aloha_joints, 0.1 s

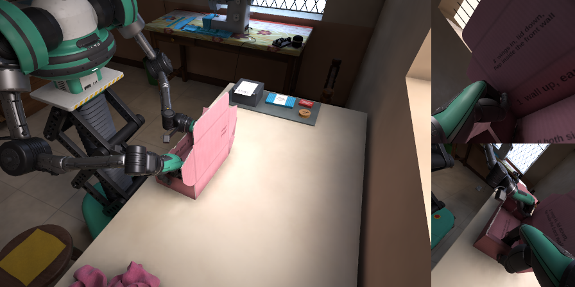R joints 19 28 -15 94 67 -83 -67, 447 -164 45, 5 5 -100, 11 99 5, 4, tips 15 38 124, 22 56 124, 6 56 124, -10 43 56, -22 42 51. L joints 22 20 -60 90 -59 -63 93, 536 57 49, 71 12 -69, -68 -9 -72, 0, tips 35 -65 102, 21 -42 63, 5 -40 63, -10 -38 59, -22 -37 55. Torso joints 313. Base. Camera 805 -620 697, -30 69 -66, 92 40 0
[0.382, 0.349, -1.042, 1.577, -1.036, -1.102, 1.625, 0.00, 0.035, -0.065, 0.102, 0.021, -0.042, 0.063, 0.005, -0.040, 0.063, -0.010, -0.038, 0.059, -0.022, -0.037, 0.055, 0.336, 0.495, -0.270, 1.641, 1.176, -1.456, -1.162, 0.04, 0.015, 0.038, 0.124, 0.022, 0.056, 0.124, 0.006, 0.056, 0.124, -0.010, 0.043, 0.056, -0.022, 0.042, 0.051, 0.313, 0.000, 0.000, 0.000]

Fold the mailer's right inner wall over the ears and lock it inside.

[0.392, 0.322, -1.065, 1.470, -1.138, -1.102, 1.743, 0.00, 0.034, -0.066, 0.102, 0.021, -0.042, 0.063, 0.006, -0.039, 0.070, -0.010, -0.038, 0.058, -0.023, -0.037, 0.056, 0.346, 0.483, -0.282, 1.595, 1.171, -1.440, -1.188, 0.00, 0.019, 0.067, 0.110, 0.021, 0.045, 0.119, 0.005, 0.042, 0.116, -0.010, 0.043, 0.056, -0.022, 0.042, 0.051, 0.312, 0.000, 0.000, 0.000]
